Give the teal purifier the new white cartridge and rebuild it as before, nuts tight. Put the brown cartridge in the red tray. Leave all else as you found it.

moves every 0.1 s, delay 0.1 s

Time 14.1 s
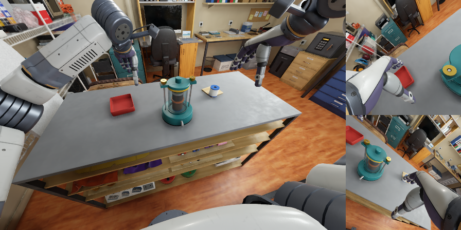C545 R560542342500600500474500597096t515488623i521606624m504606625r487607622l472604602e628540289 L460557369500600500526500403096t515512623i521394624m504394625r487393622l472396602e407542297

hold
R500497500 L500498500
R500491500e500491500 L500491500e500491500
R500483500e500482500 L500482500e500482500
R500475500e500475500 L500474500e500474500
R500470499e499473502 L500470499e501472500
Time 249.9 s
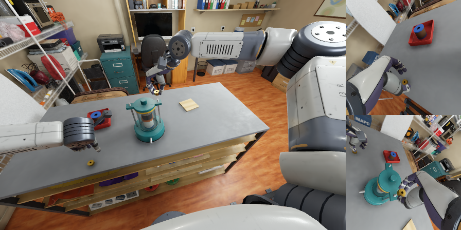C545 R482573363500600500409500542016t515531624i525562625m505562625r490543556l478542551e581521324 L411616315501600501592499462037t515479625i523427625m506427625r490460566l479461560e371537260

L484519487499478500500
L484519487499479501500e499509502
R500500500 L484518487500480501500e499507501
L487515489500484501500e499507500
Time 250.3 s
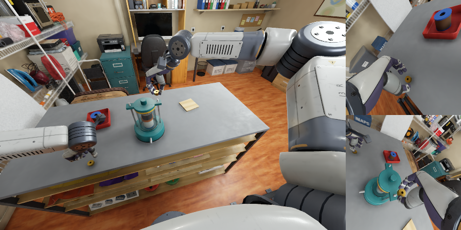C545 R482573363500600500409500542016t515531624i525562625m505562625r490543556l478542551e581521324 L405623310501600500599499489037t515479625i523427625m506427625r490460566l479461560e370542261

L491511492500488500500
L495506496499493500500
hold
hold
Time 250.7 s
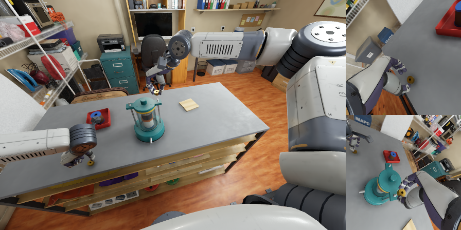C545 R482573363500600500409500542016t515531624i525562625m505562625r490543556l478542551e581521324 L402626308500600500600500501037t515479625i523427625m506427625r490460566l479461560e370543261

hold
hold
R500508500i496484494m501487494
R500516500
R500521501e499505502
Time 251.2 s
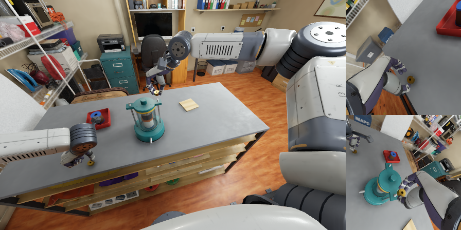C545 R482575363500600500409500542017t515531624i524562625m506562625r490543556l478542551e581522325 L402626308500600499600500500037t515479625i523427625m506427625r490460566l479461560e370543261

R500520501
R500515500
R500511499
R500506500
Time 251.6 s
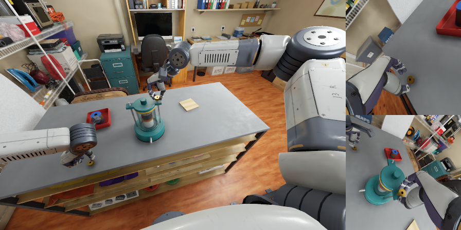C545 R482581363500600500409500542017t515531624i524562625m506562625r490543556l478542551e581523326 L402626308500600499600500500037t515479625i523427625m506427625r490460566l479461560e370543261

hold
hold
R501502500500506500500
R501502500500513500500
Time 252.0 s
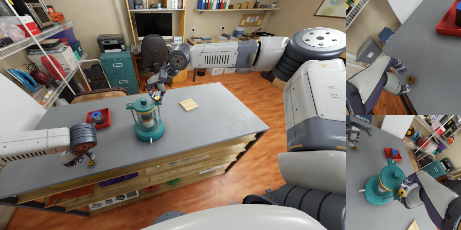C545 R482582363499600500410499544017t515530624i524562625m506562625r490543556l478542551e581523326 L402626308500600499600500500037t515479625i523427625m506427625r490460566l479461560e370543261

R501502500500523499500
R500502500499532499500e485471493
R500502499499540499500e481476496
R500502499500545499500
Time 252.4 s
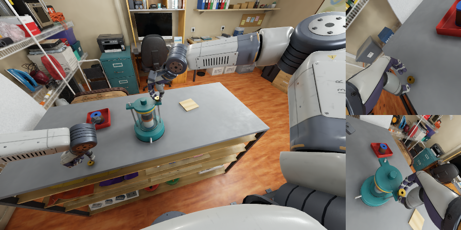C545 R482582363500600500432500574017t514531624i524562625m506563625r490543556l478542551e577515323 L402626308500600499600500500037t515479625i523427625m506427625r490460566l479461560e370543261

R500502500500550499500
R501502500500555500500
R501502500500557500500
R500502500500558499500e444489498 L500500500
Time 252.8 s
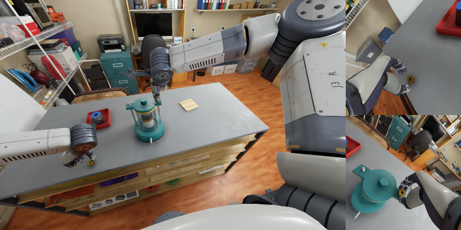C545 R482582363499600500494500600017t514531624i524562625m506562625r490543556l478542551e563509324 L402626308500600499600500500037t515479625i523427625m506427625r490460566l479461560e370543261

R500502500500558499500e444499501
R500502500500558499500e448511504
R501502500499558499500
R500502500499559499500
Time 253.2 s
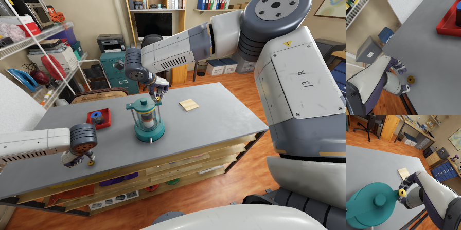C545 R481582364499600500563500577017t514530624i524561625m506562625r490543556l478542551e543511324 L402626308500600499600500500037t515479625i523427625m506427625r490460566l479461560e370543261

R500502500499558499500t505527490m500488495e456519501
R500502499500558500500
R500502499500558500500
R500502500499558500500e468524499
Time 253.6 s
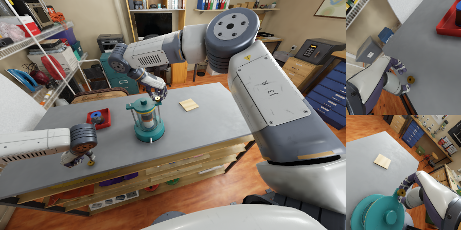C545 R481582364499600501599500512017t515530624i524561625m506562625r490543556l478542551e529519325 L402626308500600499600500500037t515479625i523427625m506427625r490460566l479461560e370543261

R500502500499545500500e474514496
R500502500500525500500
hold
hold
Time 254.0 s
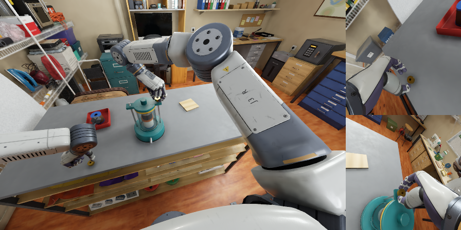C545 R482582364500600501596500473017t514530624i524561625m506562625r490543556l478542551e522522324 L402626308500600499600500500037t515479625i523427625m506427625r490460566l479461560e370543261

R500502500499500500500t504526490
R499500500t502513497i498493498m500494498
R499498500499498500500t500499500i500501500m500501500
R500498499500495500500t500498500i500502500m500502500
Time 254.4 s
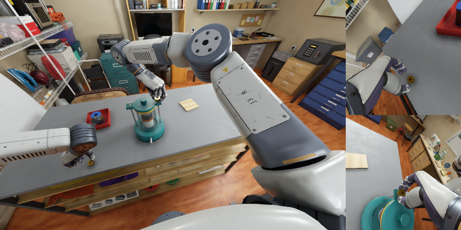C545 R481582364500600500596500473018t514529624i524562626m506563625r490543556l478542551e522522324 L402626308500600499600500500037t515479625i523427625m506427625r490460566l479461560e370543261

R500499499500490500500t500496500i500504500m500504500
R500499499500473500500t500494500i499507500m500507500r500498502l500499502e516494504
R500499500500455500500t500494500i499508500m500508500r500499504l500499503
R500499500500442501500t500497500i500505500m500504500r500497505l501498506
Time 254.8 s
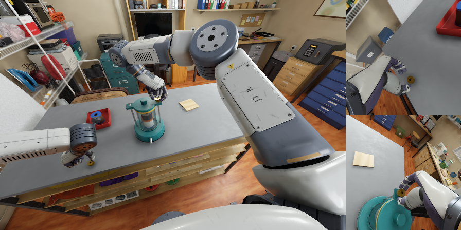C545 R482582363500600500600500505031t514524624i524569626m506570625r490542558l478541552e527520325 L402626308501600499600499500037t515479625i523427625m506427625r490460566l479461560e370543261

R501499500500439500500i500501500r500499506l500499504
R500499499500438500500
R500500499500439500500m500499500r500500504l500500502
R500500499500439500500e553492502
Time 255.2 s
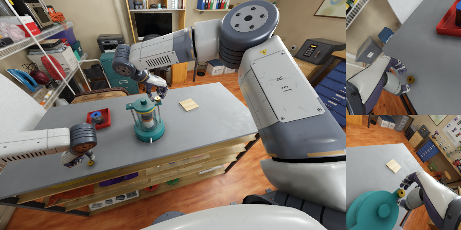C545 R481581364500600500565500576033t514523624i524570626m506571625r490540564l478540557e543513325 L402626308501600500600499500037t515479625i523427625m506427625r490460566l479461560e370543261

R501500500500439500500r500500502
R501500499500439500500l500500501e559504500
R501501499499440501500r500500501
R501501500499441501500e554517499
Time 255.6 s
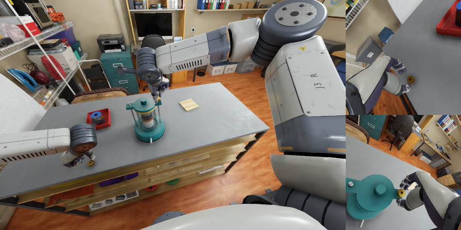C545 R481581363500600500489500599033t514523624i524570626m506570625r490540565l478540558e565514326 L402626308500600499600500500037t515479625i523427625m506427625r490460566l479461560e370543261

R501501501500444501500l501499501
R501500501500447501500
R501501501500451500500
R501501502499454500500
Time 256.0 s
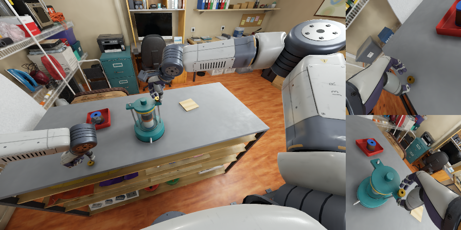C545 R482581363500600500428500569033t514523624i524570626m506570625r490540566l479539559e579523326 L402626308500600500600500500037t515479625i523427625m506427625r490460566l479461560e370543261

R500501502499455500500e509536508
R500500501500455501500e501542511
R500501501500453501500
R500501501500449500500
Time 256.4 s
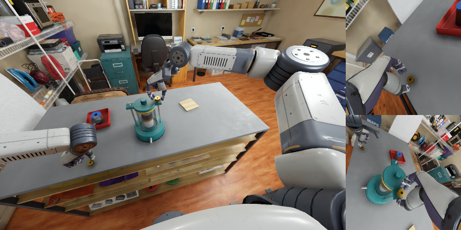C545 R482581363500600500401500516033t514523624i524570626m506570625r490540566l479539559e581537329 L402626308500600499600500500037t515479625i523427625m506427625r490460566l479461560e370543261

R500501501500445500500
R499500500500441500500
R499501500500438500500e443509511
R499501500500437500500
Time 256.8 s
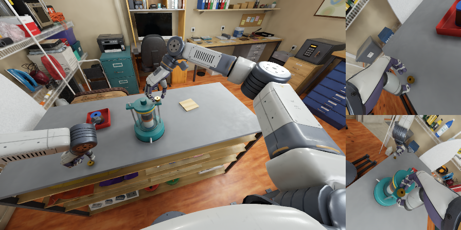C545 R482581363500600500417500445033t514523624i524570626m506570625r490540566l479539559e565545334 L402626308500600499600500500037t515479625i523427625m506427625r490460566l479461560e370543261

R499500500500442500500
R499499500500454500500
R500499500501467499500
R501500500501474499500e469491496
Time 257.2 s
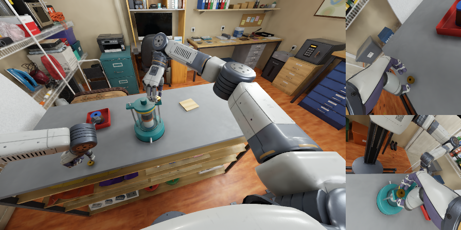C545 R482581363499600499466499406033t514523624i524570626m506570625r490540566l479539559e545545335 L402626308500600499600500500037t515479625i523427625m506427625r490460566l479461560e370543261

R500501500501475499500e470485494
R500500501501478499500e475479492
R499500501501486499500
hold
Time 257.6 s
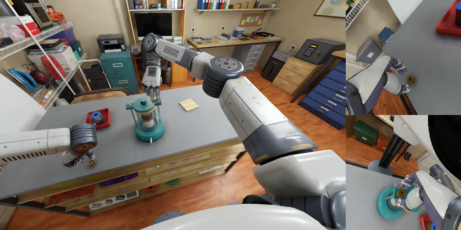C545 R482581364500600500493500400033t514523624i524570626m506570625r490540566l479539559e535539332 L402626308500600499600500500037t515479625i523427625m506427625r490460566l479461560e370543261

hold
hold
hold
hold
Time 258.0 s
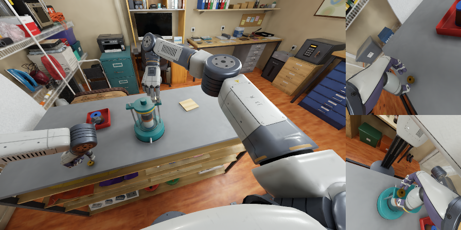C545 R482582364500600500494500400033t514523624i524570626m506570625r490540566l479539559e535539332 L402626308500600499600500500037t515479625i523427625m506427625r490460566l479461560e370543261

Rt501505500i500494500m500495500
R500501499500501500500
Ri500494500
R500502500500502500500t500504500i500494500m500495500
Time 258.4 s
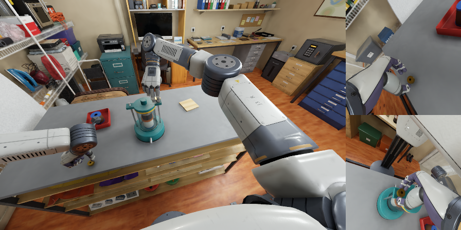C545 R482582363500600500493500400023t515527624i524565626m506566625r490540566l479539559e535539332 L402626308500600499600500500037t515479625i523427625m506427625r490460566l479461560e370543261

R500501500500502500500t500504500i500494500m500495500
R500501500500503500500t500499500i500499500
R501500501500505500500t501509498i499494498m500497498r500500499
R500501501500510500500t502521493i498490496m500493496r500500497l500500498
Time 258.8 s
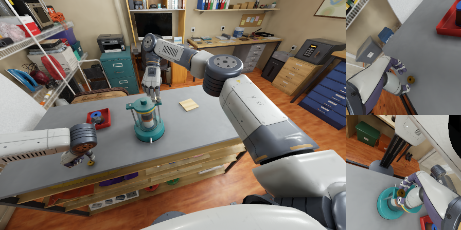C545 R482582364500600500489500401021t515527624i524563626m506563626r490540566l479539559e537539333 L402626308500600500600500500037t515479625i523427625m506427625r490460566l479461560e370543261

R500501501500527500500t503529489i497485494m500488494e532498504
R501501500500546500500t503523491i498487495m500489495r500500497l501500497
R501500500500559501500t502519494i498489497m500491497r500500497e570493503
R501500500500562501500t503521493i498488496m499490496r500500497l501501498
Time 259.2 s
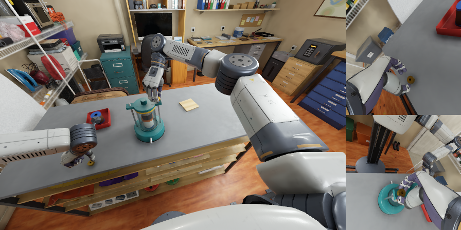C545 R482582364501600500442501418018t514530624i524562625m506563625r490540562l479539556e554538334 L402626308501600499600499500037t515479625i523427625m506427625r490460566l479461560e370543261

R501500500500561501500t504524491i497487495m499488495r500500497l500500498e565486491
R500500500500561500500t504525491i497486495r500500497l500500498
R500500500500559501500l500500498e545472483
R500500500501556501500r500501497l500501498
